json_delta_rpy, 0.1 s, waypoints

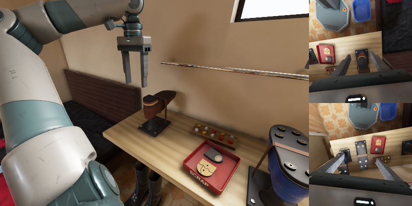R 522 33 1170, 0 0 -100, 0 100 0, 128. L 341 527 1059, 0 0 -100, -30 95 0, 78. Base. Head 54 26. Camera 107 77 1210, 53 73 -44, 81 -59 0

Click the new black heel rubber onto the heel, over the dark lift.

{"done": true}
